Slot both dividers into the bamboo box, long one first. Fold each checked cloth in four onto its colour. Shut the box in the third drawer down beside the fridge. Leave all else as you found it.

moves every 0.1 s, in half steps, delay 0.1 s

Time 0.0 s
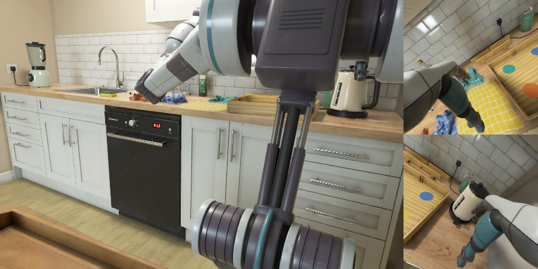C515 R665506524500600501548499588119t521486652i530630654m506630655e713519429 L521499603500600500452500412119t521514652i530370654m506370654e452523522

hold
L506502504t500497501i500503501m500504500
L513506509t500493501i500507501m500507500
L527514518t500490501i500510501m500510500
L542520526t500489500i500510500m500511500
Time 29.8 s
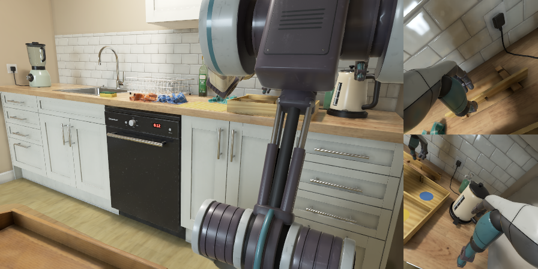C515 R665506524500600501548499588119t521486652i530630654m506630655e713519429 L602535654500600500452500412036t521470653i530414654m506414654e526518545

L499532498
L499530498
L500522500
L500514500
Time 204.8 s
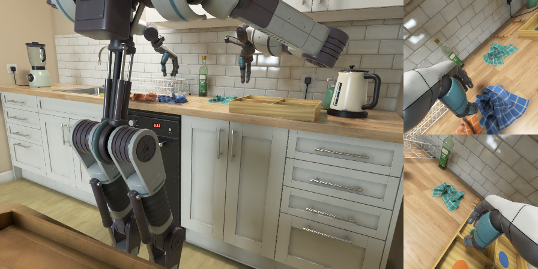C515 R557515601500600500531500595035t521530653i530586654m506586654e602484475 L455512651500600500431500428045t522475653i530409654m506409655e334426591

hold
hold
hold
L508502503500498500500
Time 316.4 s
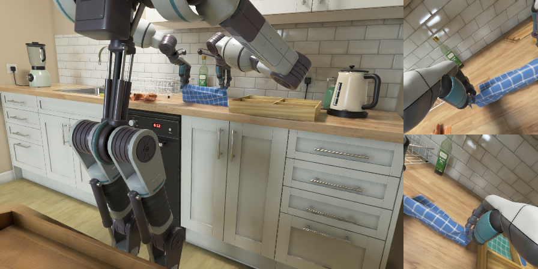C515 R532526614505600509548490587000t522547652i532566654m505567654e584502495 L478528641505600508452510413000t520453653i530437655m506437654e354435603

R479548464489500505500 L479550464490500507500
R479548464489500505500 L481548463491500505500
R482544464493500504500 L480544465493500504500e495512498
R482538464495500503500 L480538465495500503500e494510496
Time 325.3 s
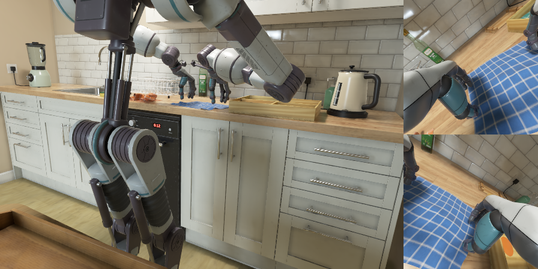C515 R525543600500600501568499574058t521519653i530597654m506597654e578513491 L482544636500600500438500422058t521481653i530403655m506403654e361440606

hold
hold
R500502500 L502500499
hold
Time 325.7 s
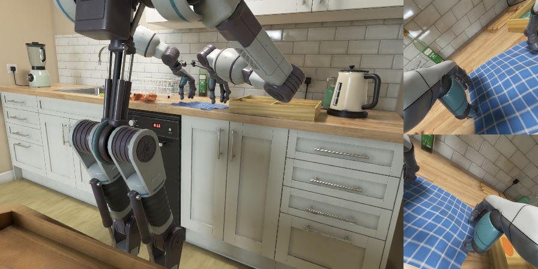C515 R525543600500600501568499574058t521519653i530597654m506597654e578513491 L482544636500600500438500422058t521481653i530403655m506403654e361440606

L500502500
hold
hold
R500504500 L500504500
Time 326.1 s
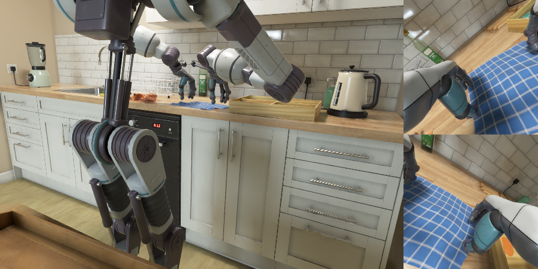C515 R525543600500600501568499574058t521519653i530597654m506597654e578513491 L483544636500600500438500422058t521481653i530403655m506403654e361440606

R500510500 L500510500500502500500
R500518500500502500500 L501518502e505504502
R498522501 L501522502e508506503
R498524501 L501526502500502500500e506510504
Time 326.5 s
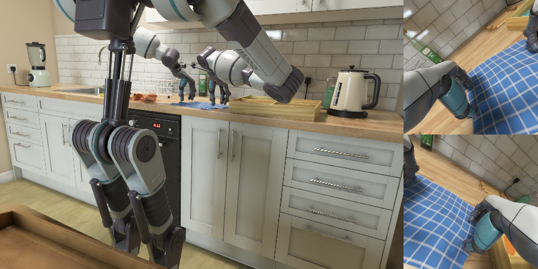C515 R525546600500600501568499573058t521519653i530597654m506597654e577514490 L483547636500600500437500422058t521481653i530403655m506403654e362441606

R497526499499502498500 L501526502e505512502
R499520498 L501518502e503510501
R498510501 L499512503e503506501
hold
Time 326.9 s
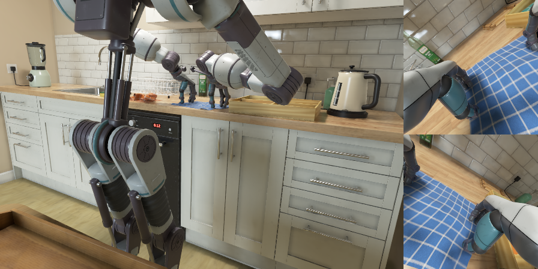C515 R525549600501600501569499572058t521519653i530597654m506597654e576516490 L483550637500600500436500423058t521482653i530403655m506403654e363443607

R500510500 L498512501
R501510502500500500500t501498501 L498512501
Ri500499501
Rt501502501m500499501 Lt501499501i500502500m500501501
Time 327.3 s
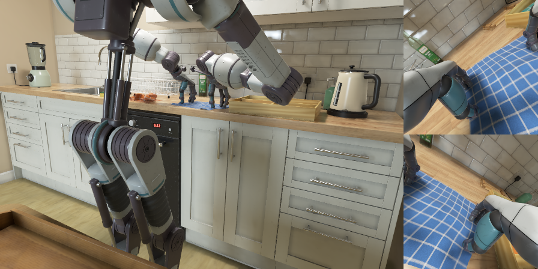C515 R525549600501600501569499572057t521520653i530597654m506597654e576516490 L483551637500600500436500423058t521481653i529403655m506403654e364443607

Rt500505500i500496500m500496500 Lt500496500i500505500m500504500
Ri500495500m500495500 Lt501495500m500505500
Ri500494500m500495500 Li500505500m500505500
Rt501505500i500495500m500495500 Lt501495500i500505500m500505500
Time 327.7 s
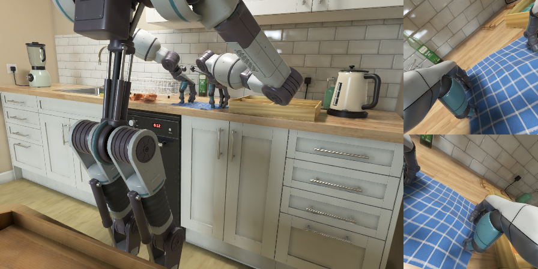C515 R525549600500600501569499572052t521521653i530594655m506593654e576516490 L483550636500600500436500423053t521479653i529405655m506407654e364443607

Ri500495500m500495500 Li500506500m500505500
Rt501505500i500494500m500495500 Lm500505500
Rt501506500i500495500m500495500 Lt500496500i501506500m500505500
Ri500495500m500495500 Lt500495500i501506500m500505500
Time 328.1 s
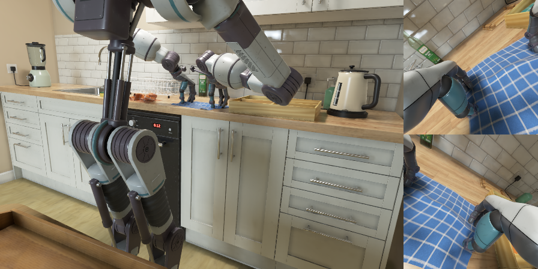C515 R524549600500600501569499573046t521522654i529588655m506587654e576516490 L483550636500600500436500423046t521477653i529408655m506413654e364443607

Rt501507500i500495500m500495500 Li500506500m500505500
Rt501507500i500495500m500495500 Lt501495500i500507500m500505500
Rt501508499i500495500m500495500 Lt501495500i500507499m500505500
Rt501509499i500494500m500495500 Lt501495500i500507499m500505500
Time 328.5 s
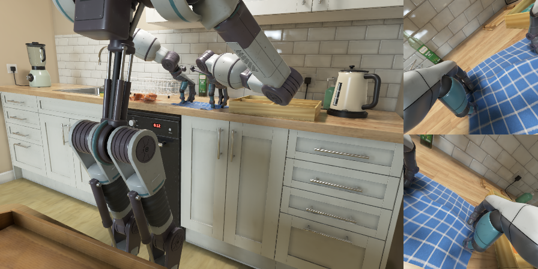C515 R524549600500600500569500573039t521523654i529583655m506581654e576516490 L483550636500600500436500423037t521473653i530414655m506419654e363443607

Ri500495500m500495500 Lt501495500i500506500m500505500
Rt500506500i500495500m500495500 Lt500495500i500504500m500505500
Rt500506500i501494500m500495500 Lt500494500i500505500m500505500
Rt500506500i501495500m500495500 Lt500494500i500506500m500505500
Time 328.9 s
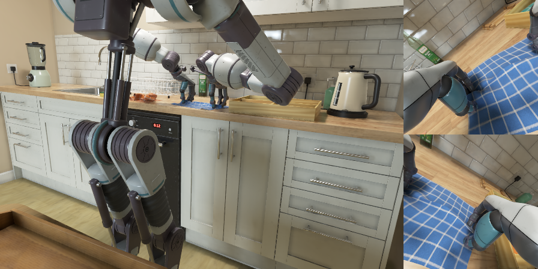C515 R525549600500600501569499573027t521529653i529577655m506575654e576516490 L483550636500600500436500423027t521470653i530421655m506425654e364442607

Rt500508500i500494500m500495500 Lt501493500m500505500
Rt500508500i500494500m500495500 Lt501493500i500505500m500505500
Rt500508500i500494500m500495500 Lt501493500i500506500m500505500
Rt500510499i500494500m500495500 Lt501493500i500506500m500505500
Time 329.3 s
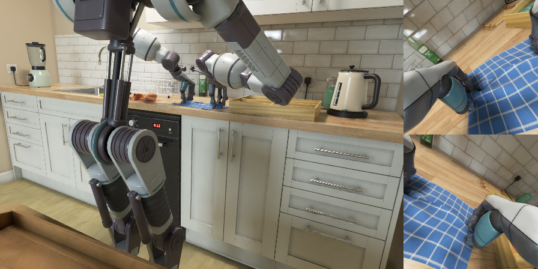C515 R524549600500600501569499573016t521532654i530570655m506569655e576516490 L483550636500600500436500423015t521465654i530427655m506432655e364442607

Rt500511499i500493500m500495500 Lt500497500i500506500m500505500
Rt500512499i500493499m500495500 Lt500498499i500506500m500505500
Rt501511499m500495500 Li500507500
Rt501511499 L500514504t501495499m499500500
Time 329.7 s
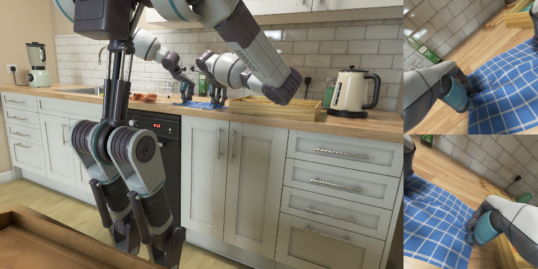C515 R524549600500600500569500573004t521538655i530562655m506562655e576516490 L483550636500600500436500423007t521463654i530434655m506438655e364442607

Rt501512499 Lt502485497i500507497m500503498
Rt501511499 Lt503474493i499513494m500506496
Rt501513498 Lt504467489i499517491m501509495
Rt501510497 Li499515492m501510495
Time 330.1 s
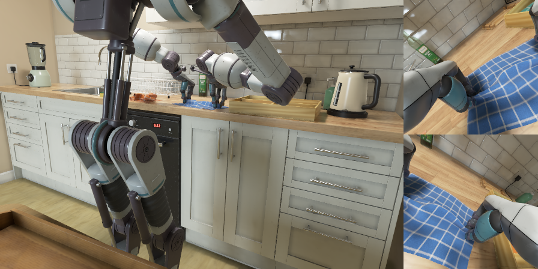C515 R524549600500600500569500573000t521543655i530562655m506561655e576516490 L483551636500600500436500423000t520459653i529440654m506439654e364443607

Rt502520494i499491497m500496498
Rt503530490i499484494m501493496 Li502518492
Rt504537486i498480491m501491495
Rm501491495
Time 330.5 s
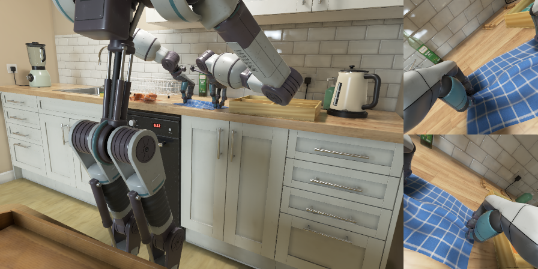C515 R524549600500600500569499573000t521545655i532560654m506560655e576516490 L483551636500600500436500423000t520456653i530438654m506438655e364443607

hold
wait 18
R505504502 L500504500
R505492502500498500500 L496492497500498500500
R505470502500494500500t504534486 L493470495500496500500
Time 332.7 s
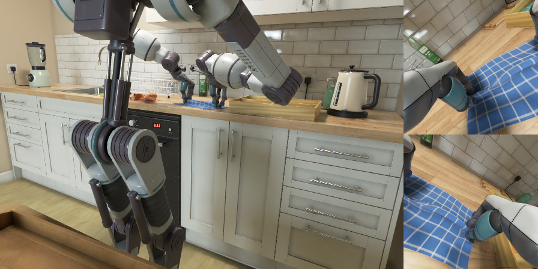C515 R525549600500600500569499573000t521546655i532561655m506560655e576516490 L483550636500600500437500423000t521456653i531438654m506438655e363443607

R504446500500490500500e519472506 L490446489499494498500e479472490
R503438496500490500500e522466507 L487436484499494498500t503473490e477464489
R501440493500488500500 L484440481498492501500
R499446489498488501500 L481448476499492503500
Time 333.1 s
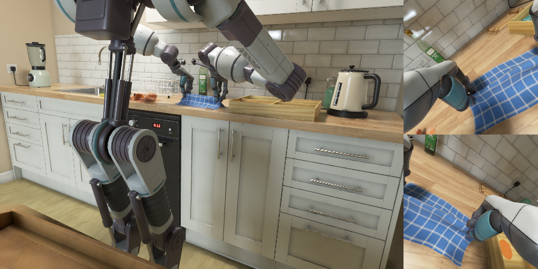C515 R526537600500600501564499577000t521546655i532561655m506560655e580510491 L480539634501600500440501420000t521455653i531438654m506440654e357436605

R499448489498488501500 L479450472498490501500i497519492
R494454485498488501500 L476454465498490501500
R491456478498486501500 L473456460500490500500t503473489e472480485
R490456476498486501500 L472460458500490500500t503472489
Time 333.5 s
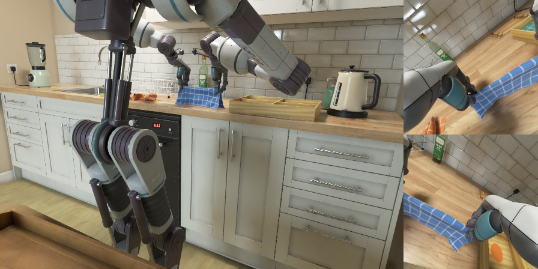C515 R525527598500600501557499582000t521546655i532561655m506560655e583507491 L476528629501600500445500416000t522455653i534439655m506441654e352434602

R492460480498488501500 L474462462498490501500
R494474485498490501500e513484498 L478476471497492504500
R498484492500494500500e511486499 L487486484499494503500
L495494496
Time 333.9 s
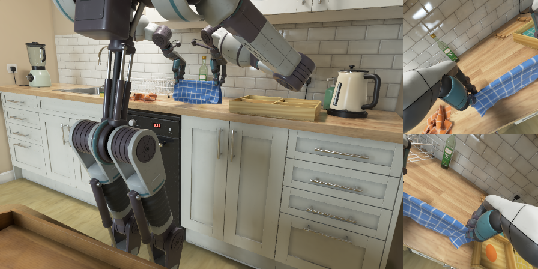C515 R523518593500600500548500587000t521546655i532561655m506560655e586502490 L470520620500600500451501413000t522455653i534439655m506441653e346431599

R502502499
hold
R502502499 L498502501
hold
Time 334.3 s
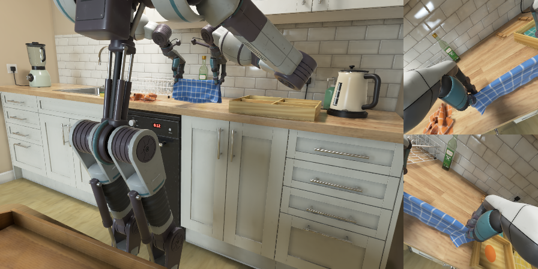C515 R523518593500600501548499588000t521546655i532561655m506560655e586502490 L470519620500600500452500412000t522455653i534439655m506441653e346430599

hold
hold
hold
hold
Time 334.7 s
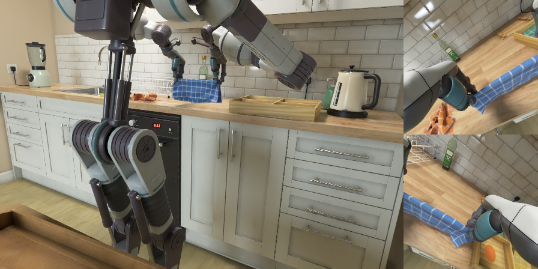C515 R523517592500600501548499588000t521546655i532561655m506560655e586502491 L470519619500600500452500412000t522455653i534439655m506441653e346430599

hold
hold
hold
hold
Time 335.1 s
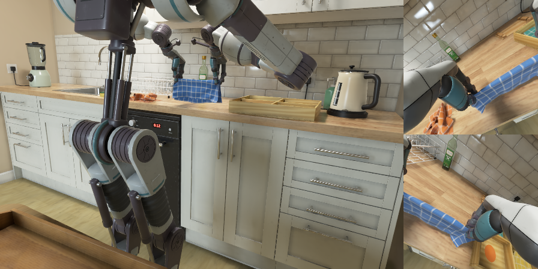C515 R523517592500600501548499588000t521546655i532561655m506560655e586502491 L470519619500600500452500412000t522455653i534439655m506441653e346430599

hold
hold
hold
hold
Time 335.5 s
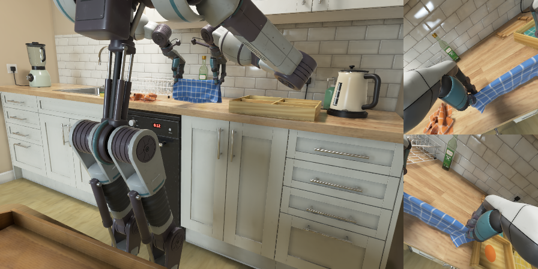C515 R523517592500600500548500588000t521546655i532561655m506560655e586502491 L470519619500600500452500412000t522455653i534439655m506441653e346430599

R497504490 L495504494
R492506480 L488504481
R480506461 L479506464e479504490
R472506445 L471508447e473504487
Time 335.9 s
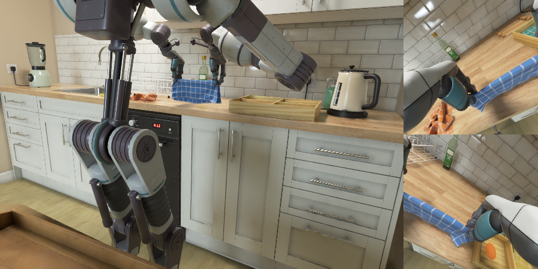C515 R520518588500600501548500588000t521546655i532561655m506560655e586503489 L468520615500600500452500412000t522455653i534439655m506441653e343431598

R467508436 L464510438e469510482
R464512433 L462512434e466514482
R465514437 L465514437e469514484
R468520442 L468522442e476516488
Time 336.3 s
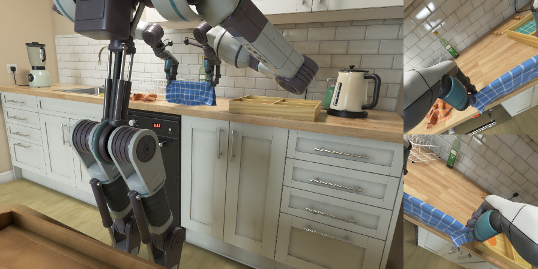C515 R514520576500600501548499588000t521546655i532561655m506560655e586506485 L461521603500600501452501412000t522455653i534439655m506441653e338433595

R477530455 L476530458e485518492
R485540472 L484542472e495520498
R492548484 L490550485e502522504
R498552492 L495552494e507522505
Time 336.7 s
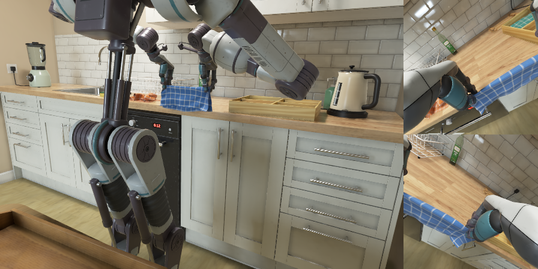C515 R509528567500600501548499588000t521546655i532561655m506560655e585511479 L456529594500600500452500412000t522455653i534439655m506441653e335438593

R505546506 L504546507e512518510
R512536519 L510536520e516512510
R518530531 L517528534e520506512
R526518543 L523518545e522500513
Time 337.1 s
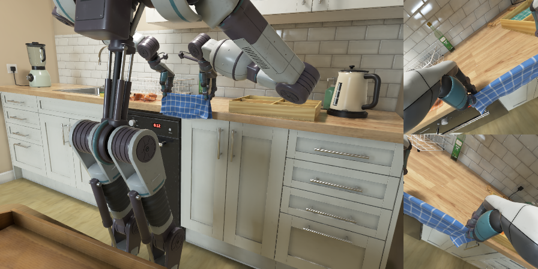C515 R510535570500600500548500588000t521546655i532561655m506560655e585513477 L457537597500600500452500412000t522455653i534439655m506441653e338441595

R529516548498500501500 L525516550e526498516
R529516548 L525514550498500501500e526498516
R529512548496500502500 L526512552496502502500e528494515
R530510550496500505500 L525510553495500503500e530492514
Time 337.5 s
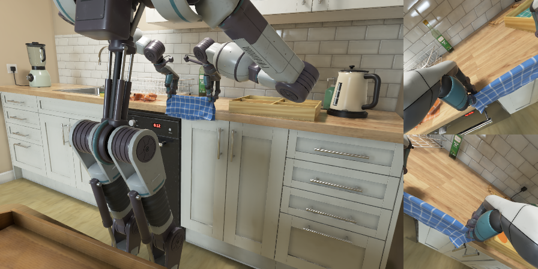C515 R516539579500600498548501588000t521546655i532561655m506560655e585512479 L463540606499600499452499412000t522455653i534439655m506441653e343440598

R531508552494500505500 L526508554493500504500e533488517
R531510552491500505500 L526510554491500505500e536488518
R531510552491500505500 L527510553491500505500e538490517
R531506552492500506500 L528504555491500505500e539488516
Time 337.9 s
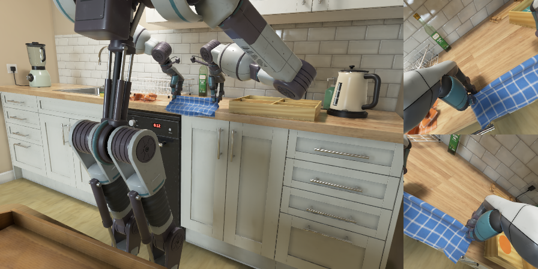C515 R522540591496600492548509587000t521546655i532561655m506560655e584509485 L469542618496600492452491413000t522455653i534439655m506441653e353437603

R530508550492500506500 L526506554489500505500e542488517
R532510549491500505500 L526508554489500505500e542492517
R531508552491500505500 L526506554491500505500e543492514
R531510552491500505500 L527508553491500505500
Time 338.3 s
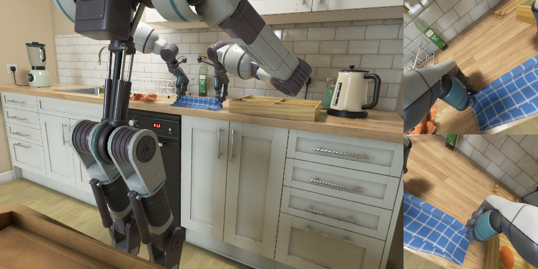C515 R527542602492598484547518586000t521547655i532561655m506560655e582507492 L475544629491598484453482414000t522455653i534439655m506441653e362435606

R533508551491500505500 L526508554491500505500
R532510549489500505500 L526510554491500505500
R533510551492500506500 L527508553492500506500e552498514
R533508551492500506500 L526506554492500506500e554498513
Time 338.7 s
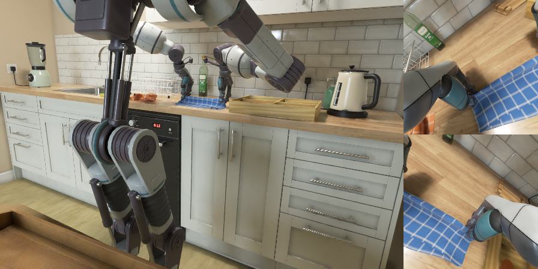C515 R532544611488597477546526585000t521547655i532561655m506560655e580505498 L480546638488597477454475415000t522455653i535439655m506441653e370436609

R531510547491502505500 L526506552491500505500e548504511
R527508544493500504500 L523506549491500505500e545508509
R522508534495500503500 L516506537
R515504521496500502500 L510502524498500501500
